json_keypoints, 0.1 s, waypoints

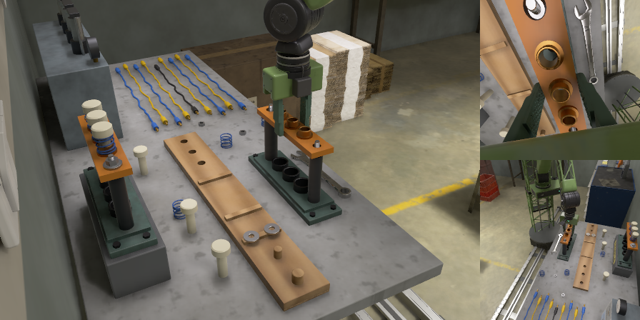R 870 -140 142, 0 0 -100, -70 -71 0, 50. Base. Camera 660 679 600, 32 -79 -53, -94 -35 -4
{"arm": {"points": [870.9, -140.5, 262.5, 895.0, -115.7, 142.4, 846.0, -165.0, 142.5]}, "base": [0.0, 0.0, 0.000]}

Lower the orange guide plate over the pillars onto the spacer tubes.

{"arm": {"points": [870.7, -140.4, 260.2, 891.9, -118.9, 140.2, 849.0, -161.9, 140.3]}, "base": [-0.1, 0.1, 0.000]}
